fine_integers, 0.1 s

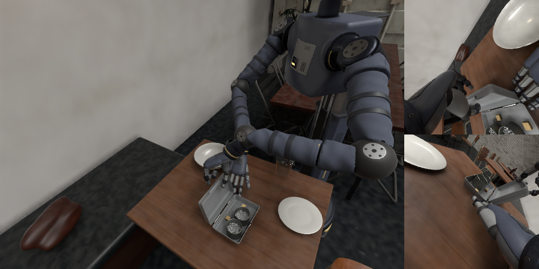R 427 188 727, 4 6 -100, 50 86 7, 28, tips 56 104 74, 27 140 101, 4 154 102, -17 145 98, -39 121 88. L 557 278 872, 16 36 -92, -84 54 7, 25, tips 15 -19 124, 15 -75 126, 6 -43 74, -10 -40 66, -21 -39 59. Camera 639 769 1467, -9 -80 -60, -98 17 -9
42735,18767,72664,8143,30071,1053,2809,5583,10396,7429,2663,14040,10084,414,15370,10155,-1739,14466,9757,-3948,12074,8807,55677,27799,87169,-13162,24723,3615,2508,1470,-1908,12402,1512,-7491,12601,631,-4341,7408,-975,-4022,6599,-2093,-3900,5921

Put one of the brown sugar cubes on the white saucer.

42711,18773,72673,8075,30078,1043,2875,5579,10407,7423,2663,14340,9684,552,15394,10126,-1744,14435,9778,-3928,12233,8541,55861,27704,90249,-13170,24707,3579,2405,1480,-1863,12403,1512,-7191,12501,627,-4339,7416,-979,-4023,6614,-2060,-3904,5923
